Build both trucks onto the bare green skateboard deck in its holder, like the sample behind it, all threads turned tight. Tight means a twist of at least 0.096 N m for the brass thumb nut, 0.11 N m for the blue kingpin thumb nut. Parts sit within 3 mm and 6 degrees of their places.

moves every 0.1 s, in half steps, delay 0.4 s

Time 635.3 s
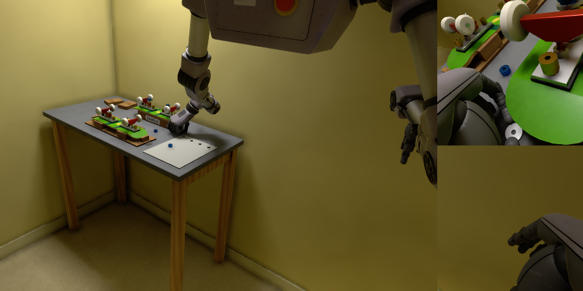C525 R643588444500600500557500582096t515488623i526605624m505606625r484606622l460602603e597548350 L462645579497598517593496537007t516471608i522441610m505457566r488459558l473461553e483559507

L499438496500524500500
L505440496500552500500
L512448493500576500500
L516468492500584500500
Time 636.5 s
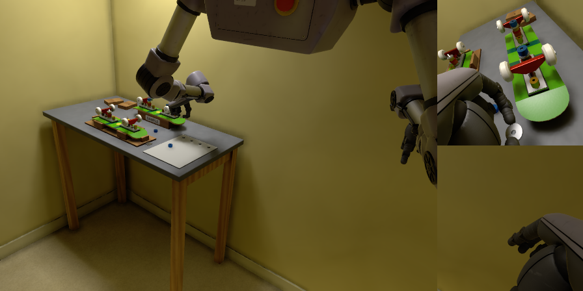C525 R643588444500600500557500582096t515488623i526605624m505606625r484606622l460602603e597548350 L466623575510599514591497458008t516471608i522441610m505456564r488458557l472460552e453559482

L502492499500540500500
L499494498500538500500
L497494499499538498500
L494494500499536498500
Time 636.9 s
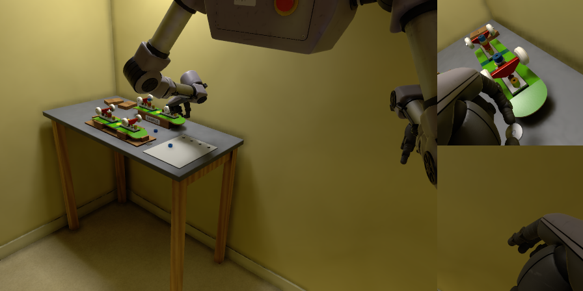C525 R643588444500600500557500582096t515488623i526605624m505606625r484606622l460602603e597548350 L468622573515598509569496428008t516471608i522441610m505456564r488458557l472460552e442553478

L492492501502536499500
L490492502500534500500
L488494502500534500500
L485494505499532498500
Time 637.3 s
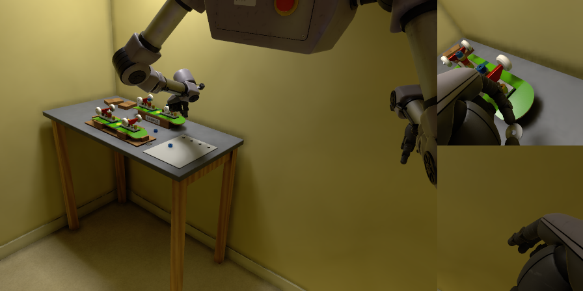C525 R643588444500600500557500582096t515488623i526605624m505606625r484606622l460602603e597548350 L468621573517599505550496413008t516471608i522441610m505456564r488458557l472460552e436548479

L482494502500532500500
L481492505500530500500
L481492505500530500500
L477494506499530498500
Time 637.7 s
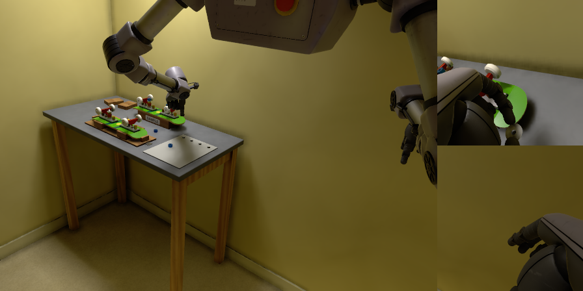C525 R643588444500600500557500582096t515488623i526605624m505606625r484606622l460602603e597548350 L466619573517598500524496403008t516471608i522441610m505456564r488458557l472460552e427538482

L474494505500530500500
L470494507500528500500
L470494507500528500500
L467494510500528500500
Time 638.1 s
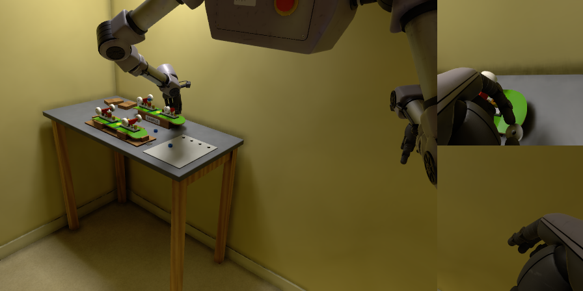C525 R643588444500600500557500582096t515488623i526605624m505606625r484606622l460602603e597548350 L462618574517598497505496400008t516471608i522441610m505456564r488458557l472460552e423532485

L465492510500528500500
L463494509500526500500
L463494509500524500500
L465496509498522501500
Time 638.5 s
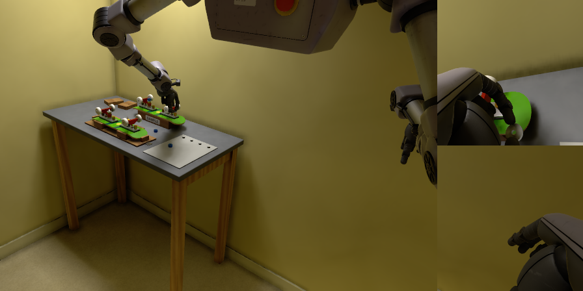C525 R643588444500600500557500582096t515488623i526605624m505606625r484606622l460602603e597548350 L456616575516598493482496402008t516471608i522441610m505456564r488458557l472460552e418521493

L465496509499520503500
L467494508498520501500
L462494507498522501500
L458490513500524500500
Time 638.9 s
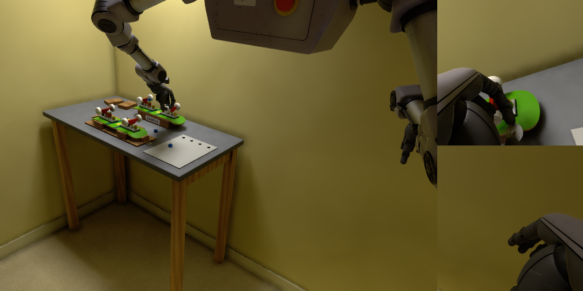C525 R643588444500600500557500582096t515488623i526605624m505606625r484606622l460602603e597548350 L448615577515598491465496406008t516471608i522441610m505456564r488458557l472460552e418512501

L458492513500524500500
L463496509499520498500
L476498504499512498500
hold
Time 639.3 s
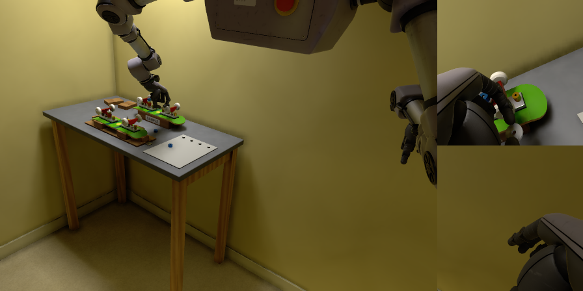C525 R643588444500600500557500582096t515488623i526605624m505606625r484606622l460602603e597548350 L442614579513598488454496412008t516471608i522441610m505456564r488458557l472460552e419509507

hold
hold
L500500500 B496501500
B485505500
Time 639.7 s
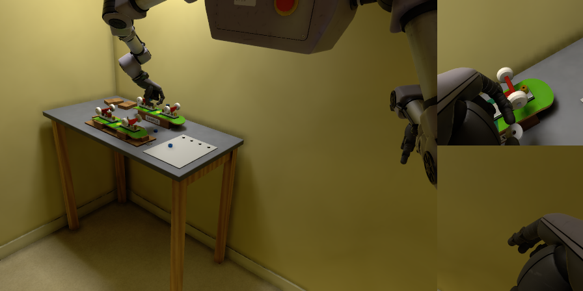C525 R643588444500600500557500582096t515488623i526605624m505606625r484606622l460602603e597548350 L434613581512598487442496419008t516471608i522441610m505456564r488458557l472460552e421513508

B470511501
B456515502
B449518502
B449518501
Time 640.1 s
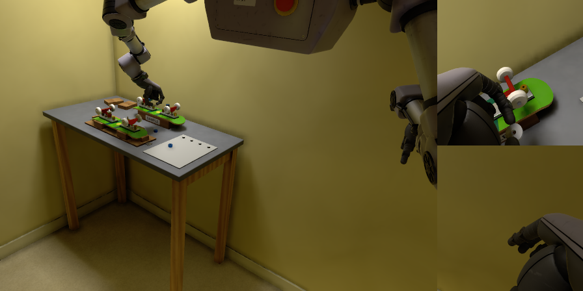C525 R643588444500600500557500582096t515488623i526605624m505606625r484606622l460602603e597548349 L434613581512598487442496419008t516471608i522441610m505456564r488458557l472460552e421513508

B456515501
B469510501
B485505500
hold
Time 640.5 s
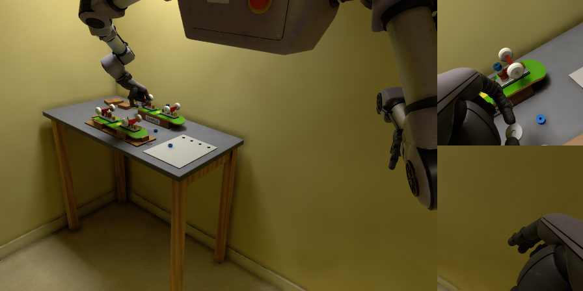C525 R625588431500600500557500582096t515488623i526605624m505606625r484606622l460602603e579548337 L415613567512598487442496418008t516471608i522441610m505456564r488458557l472460552e403513495

hold
hold
hold
hold
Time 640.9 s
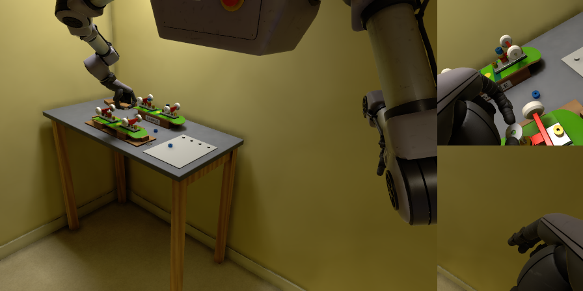C525 R618588426500600500557500582096t515488623i526605624m505606625r484606622l460602603e572548331 L408613562512598487442496418008t516471608i522441610m505456564r488458557l472460552e396513489

L498514501
L497528499501502502500
L499538498
L500532500
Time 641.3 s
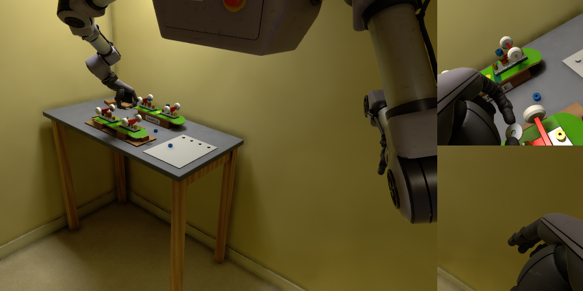C525 R618588427500600500557500582096t515488623i526605624m505606625r484606622l460602603e572548332 L409613562512598487442496418008t516471608i522441610m505456564r488458557l472460552e396513490

L498520501
hold
hold
L501500502
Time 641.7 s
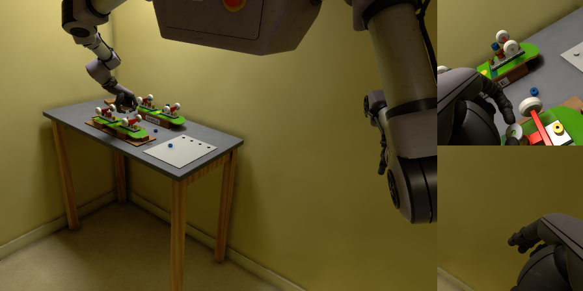C525 R618588426500600500557500582096t515488623i526605624m505606625r484606622l460602603e572548332 L408619562511598487442496419008t516471608i522441610m505456564r488458557l472460552e398519488

hold
hold
hold
L502504499502500499500
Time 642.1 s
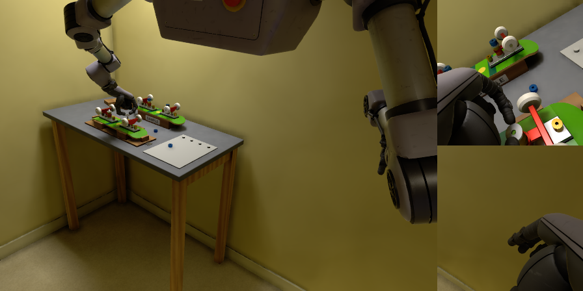C525 R618588427500600500557500582096t515488623i526605624m505606625r484606622l460602603e572548332 L408620562511598487442496419008t516471608i522441610m505456564r488458557l472460552e400522488

L502508499
L502510499
L500508500
L500508500
L500508500
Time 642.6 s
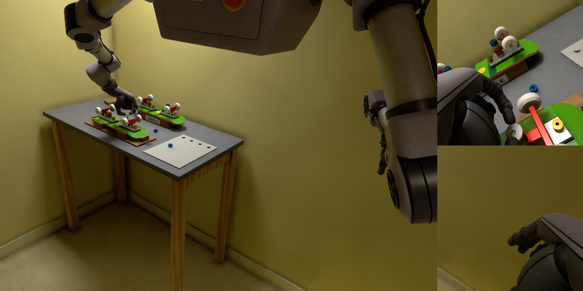C525 R618588427500600500557500582096t515488623i526605624m505606625r484606622l460602603e572548332 L408621562512599488442497419008t516471608i522441610m505456564r488458557l472460552e400523488

hold
hold
hold
L500502500
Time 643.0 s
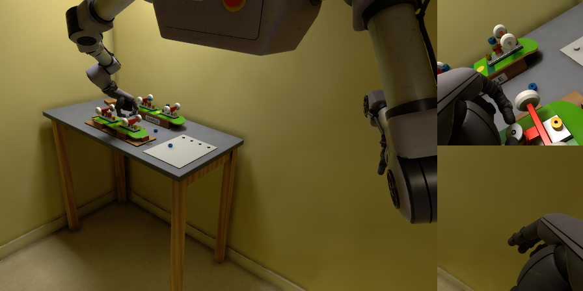C525 R618588426500600500557500582096t515488623i526605624m505606625r484606622l460602603e572548332 L408623562512599488442497419008t516471608i522441610m505456564r488458557l472460552e401525488

L500506500
L500510500
L500510500
L500508500
hold
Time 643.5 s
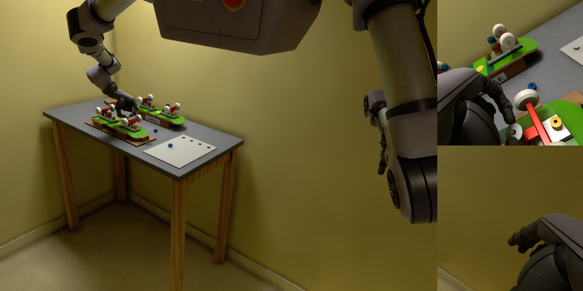C525 R618588427500600500557500582096t515488623i526605624m505606625r484606622l460602603e572548332 L408623562512599488442497419008t516471608i522441610m505456564r488458557l472460552e402526488

hold
hold
hold
Lt500497499i500502499
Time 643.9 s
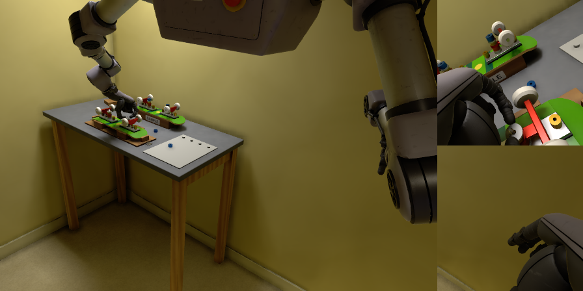C525 R618588427500600500557500582096t515488623i526605624m505606625r484606622l460602603e572548332 L408625562512599488442497419007t516471608i522441610m505456564r488458557l472460552e404527488

Lt499500500i500501500
Lt500501500i500499500
hold
Lt500502500i500498500m500500501
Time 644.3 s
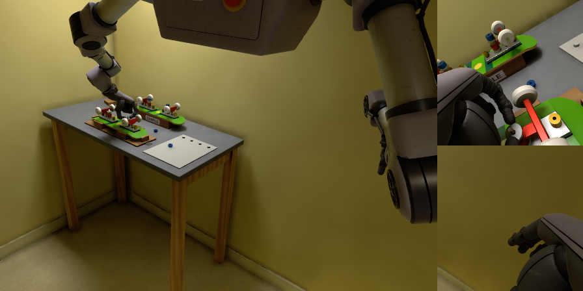C525 R618588427500600500557500582096t515488623i526605624m505606625r484606622l460602603e572548332 L408625562512599488442497419007t516471608i522442610m505456564r488458557l472460552e404528488

Lt500503500i500494500m500501505r500501504l500501503
Lt500501500m500500506r500501505l500502505
Lt500499500m500500506r500501506l500502505
L498480501i500499500m500500505r500501505l500501504
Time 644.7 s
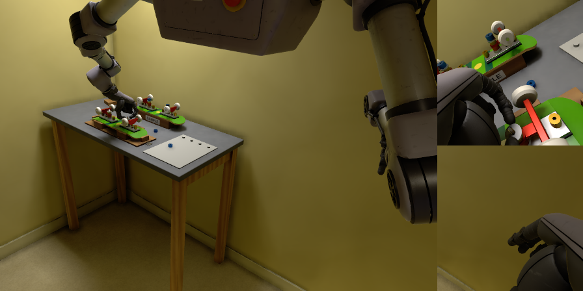C525 R618588426500600500557500582096t515488623i526605624m505606625r484606622l460602603e572548332 L408625562512599488442497419008t516472608i522441610m505456564r488458557l472460552e404528488

L498446501
L498438501t500499500m500500502
L502464499l500500501
hold
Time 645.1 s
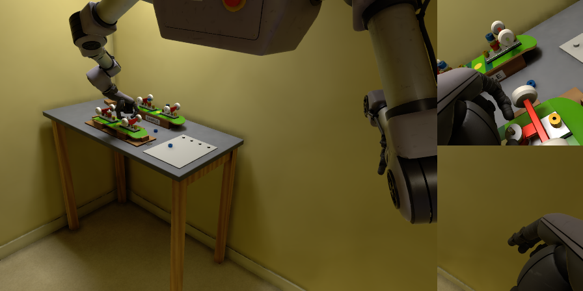C525 R618588426500600500557500582096t515488623i526605624m505606625r484606622l460602603e572548332 L408625562512599488442497419012t515473608i522435610m505456571r489460563l473462557e403526488

hold
hold
Lt500501501i500499502m500500501
Lt499507508i501491510m500499512
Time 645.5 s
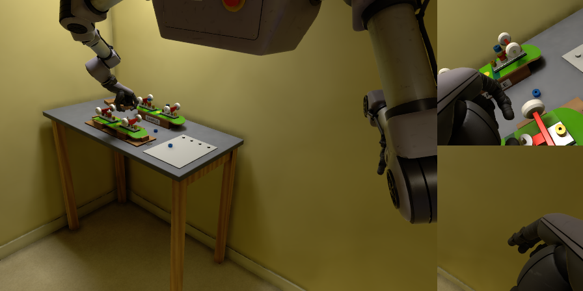C525 R618588427500600500557500582096t515488623i526605624m505606625r484606622l460602603e572548332 L408616562511599488442497419011t516472608i522435610m505456574r489460566l473462559e397516488

Lt499521515i502476515m500486534
Lt500531514i503467511m500464546
Lt501531505i502473503m500443535
Li501487500m500453515
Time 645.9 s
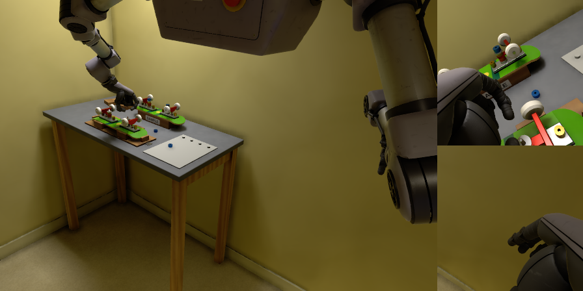C525 R618588426500600500557500582096t515488623i526605624m505606625r484606622l460602603e572548332 L408616562512599488442497419011t515472609i523435611m505456574r489460566l473462559e397516488

Lt500509498i501494499m500473501
Lm500491499
hold
hold
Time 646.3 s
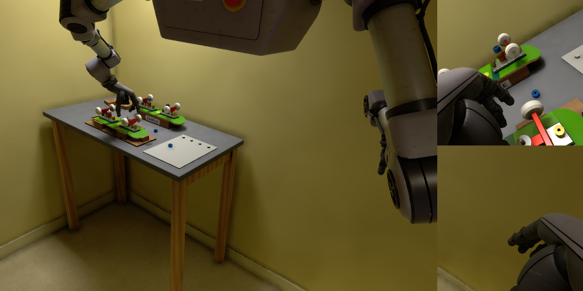C525 R618588426500600500557500582096t515488623i526605624m505606625r484606622l460602603e572548332 L408616562512599488442497419078t515503625i525400626m505420624r489460566l473462559e397516488

hold
hold
L519478495t500493501i499505501m500502500
L540462488t500490501i499509501m500505500
L552470484500500500500t500488501i499510501m500508500
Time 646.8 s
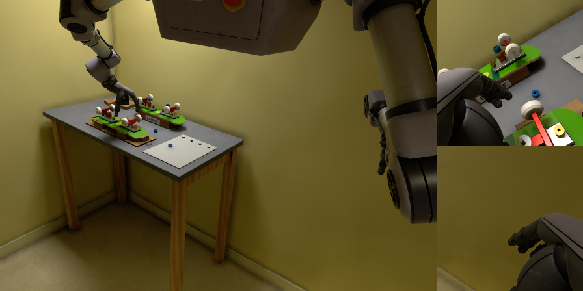C525 R618588426500600500557500582096t515488623i526605624m505606625r484606622l460602603e572548332 L408616562512599488442497419096t515512623i526394624m505394625r489460566l473462559e397516488

L555492480500498500500t500490500i499510500m500510500
L553504481t500490500i499510500m500511500
L552504484t500490500i499510500m500511500
L552502484500498500500t500489500i499510500m500511500
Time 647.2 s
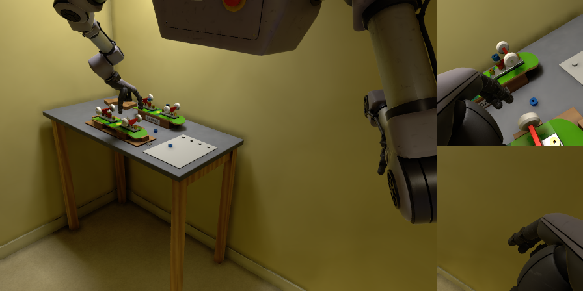C525 R618588427500600500557500582096t515488623i526605624m505606625r484606622l460602603e572548332 L413611561511599488442497419089t515504624i525402625m505398625r489460566l473462559e395509490

L551504482t500489500i499510500m500510500
L551506482502498499500t500489500i499510500m500510500
L549510482503498501500t500490500i499511500m500511500
L551512482503496501500t500492500i499505500m500511500
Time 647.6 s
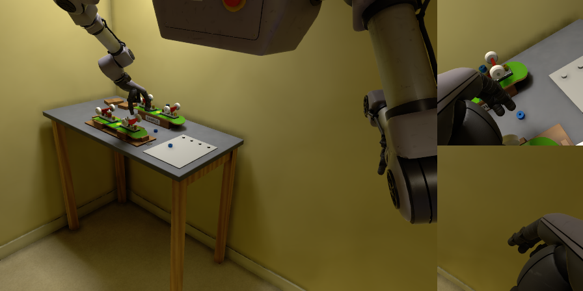C525 R618588426500600500557500582096t515488623i526605624m505606625r484606622l460602603e572548332 L424611557511599488443497418063t515491624i524415626m505412625r489460566l473462559e394503491

L547512483503496501500t500498500i500505500m500505500
L545512484503496501500t500498500m500505500
L550516480503496503500t500498499i500503499m500502499
L567524467505492502500t500501500i500501500m500501500
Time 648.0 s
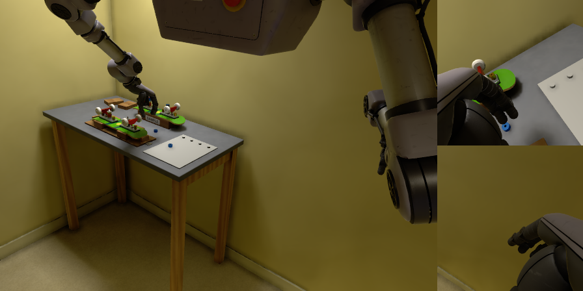C525 R618588426500600500557500582096t515488623i526605624m505606625r484606622l460602603e572548332 L434613553510599489444497417036t515478624i523428626m505425625r489460566l473462559e392507485

L579532459506488504500t500501500
L572534459507486508500t500496500i500502500m500502500r500500499l500500499
L557534465508484510500t500501500i500501500m500501500r500500501l500500501
L540534464508482510500t500499500i500499500r500500501l500500501
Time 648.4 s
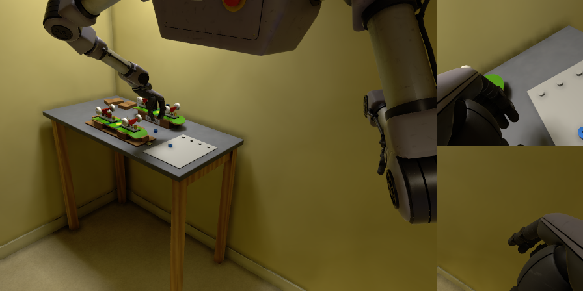C525 R618588427500600500557500582096t515488623i526605624m505606625r484606622l460602603e572548332 L444616549509599491447497416028t515475624i522432625m505431625r489460566l473462559e393520475

L526534465507482508500i500499500
L510526475507484508500
L501518485505488507500l500500499
hold
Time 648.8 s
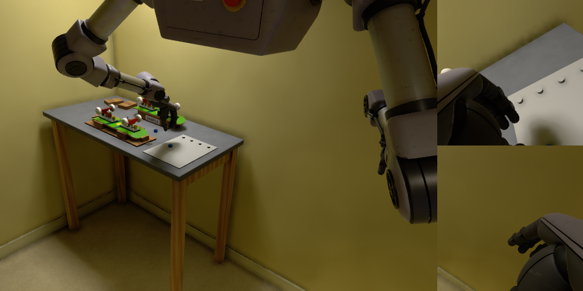C525 R618588426500600500557500582096t515488623i526605624m505606625r484606622l460602603e572548332 L458624540504600497458499409028t515475624i522433625m505432625r489460566l473463560e407545455

hold
L498500501
hold
L499508498
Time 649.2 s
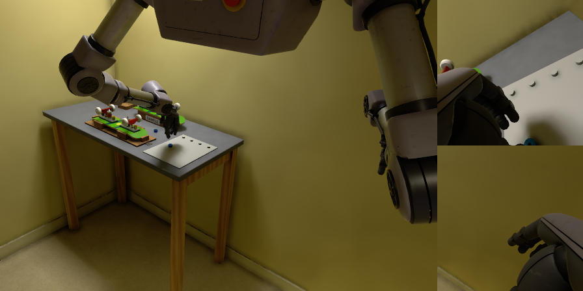C525 R618588426500600500557500582096t515488623i526605624m505606625r484606622l460602603e572548332 L460628537500600500466500406027t515474624i522432625m505432625r489460566l473462560e413551447

L500526500
L500542500
L500544500
L500536500
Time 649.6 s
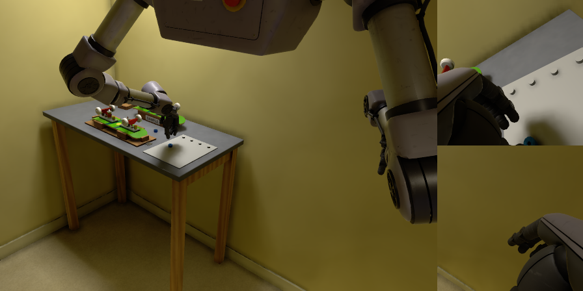C525 R618588427500600500557500582096t515488623i526605624m505606625r484606622l460602603e572548332 L459628537500600500466500406027t515474624i522432625m505432625r489460566l473462559e414551447

L500528500
L499520498
L500510500
hold
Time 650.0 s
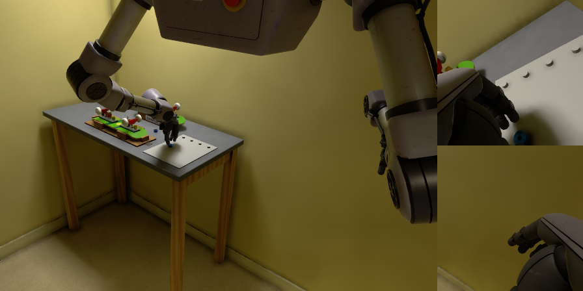C525 R618588426500600500557500582096t515488623i526605624m505606625r484606622l460602603e572548332 L460636537500600500466500406027t515474624i522432625m505432625r489460566l473462559e419555446

hold
hold
Lt500498500i500503500m500503500
Lt500496500i500505500m500505500
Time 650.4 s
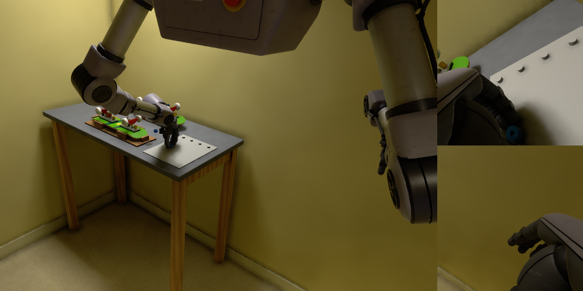C525 R618588426500600500557500582096t515488623i526605624m505606625r484606622l460602603e572548332 L460639537500600500466500406027t515474624i522432625m505432625r489460566l473462559e421556446

Li500505500m500505500
Lt500496500i500505500m500505500
Lt500497500i500505500m500505500
Lt500497500i500505500m500505500
Lt500501500i499506500m500505500
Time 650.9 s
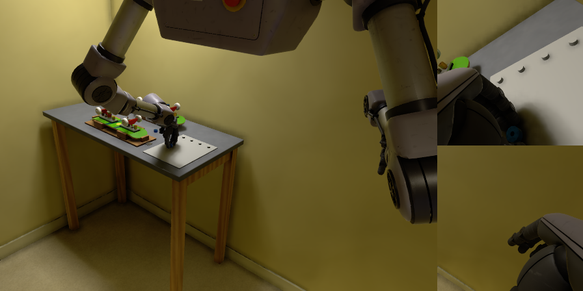C525 R618588426500600500557500582096t515488623i526605624m505606625r484606622l460602603e572548332 L460639537500600500466500406021t515471624i522436625m505436625r489460566l473462559e421556446

Lt500497499i500502499m500501499
Lt501489497i500503498m500503498r500500498l500500499
Lt501482495i500505498m500505497r500500497l500500497
Lt501483495i499507498m500507497r500500497
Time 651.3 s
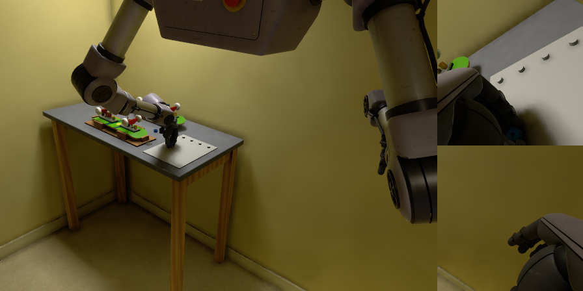C525 R618588427500600500557500582096t515488623i526605624m505606625r484606622l460602603e572548332 L460639537500600500466500406013t515470625i521442626m505442626r489460566l473462559e421556446

Li499509497m500508496r500500497l500500498
Lr500500497l500500498
Lr500500497l500500498
Lm500508497r500500497l500500498
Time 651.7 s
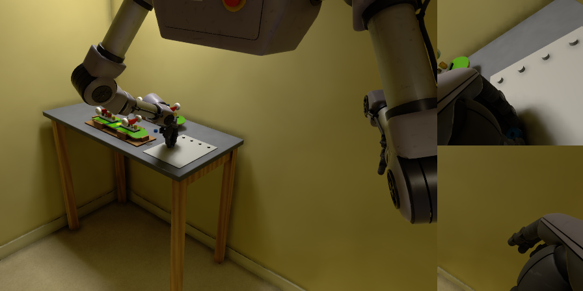C525 R618588426500600500557500582096t515488623i526605624m505606625r484606622l460602603e572548332 L459639537500600500466500406010t516466624i521441625m505441625r489460564l473462557e421556446

L500490500
L501466497r500499497l500499498
L505438490500498500500
L512416479500496500500
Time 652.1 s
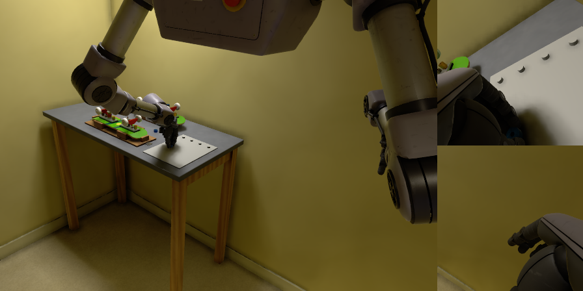C525 R618588426500600500557500582096t515488623i526605624m505606625r484606622l460602603e572548332 L460639537500600500466500406010t515467624i521442625m505442625r489460560l473462554e421556446

L521408465500494500500r500499499l500499499
L532412448500492500500
L537424438500490500500
L539438437498490501500r500499499l500499499
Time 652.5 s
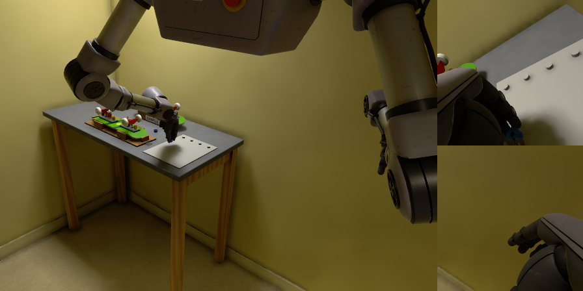C525 R618588427500600500557500582096t515488623i526605624m505606625r484606622l460602603e572548332 L461628534500600500467500406010t515467624i521442625m505442625r488459557l473462553e415551445

L532454448498490501500
L518478472
hold
hold
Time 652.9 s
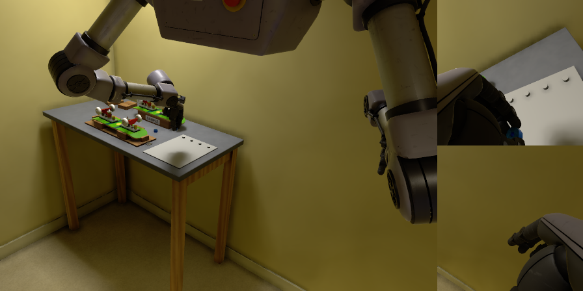C525 R618588426500600500557500582096t515488623i526605624m505606625r484606622l460602603e572548332 L467613525500600501472501404010t515467624i521442625m505442625r488458556l472461552e412548438

hold
L500500500
hold
B500503499
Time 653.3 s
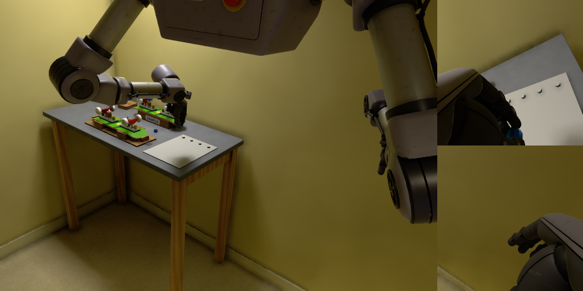C525 R618588427500600500557500582096t515488623i526605624m505606625r484606622l460602603e572548332 L470609519500600500476500403010t515467624i521442625m505442625r488457556l472460551e416550430

B498511496
B495521493
B493531489
B491539486
B490547483
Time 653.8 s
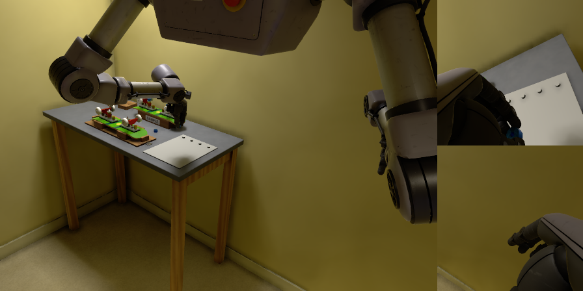C525 R618588426500600500557500582096t515488623i526605624m505606625r484606622l460602603e572548332 L470609519500600500476500403010t515467624i521442625m505442625r488457556l472460551e416550430

B488555481
B487561479
B486566476
B486568475
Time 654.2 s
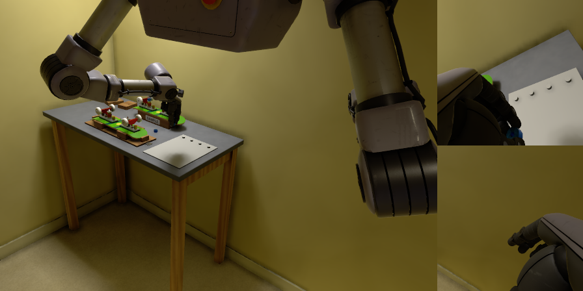C525 R606588428500600500559500580096t515488623i526605624m505606625r484606622l460602603e554548336 L461609526500600500472500404010t515467624i521442625m505442625r488457556l472460551e402550440

B486571474
B485572475
B485571475
L502500499 B485571475
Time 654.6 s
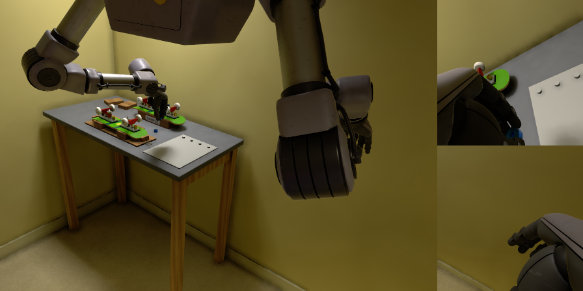C525 R583588432500600500564500577096t515488623i526605624m505606625r484606622l460602603e524548343 L444609539500600500466500406010t515467624i521442625m505442625r488457556l472460551e379550458

B486567476
B487562478
B488558479
B489550482
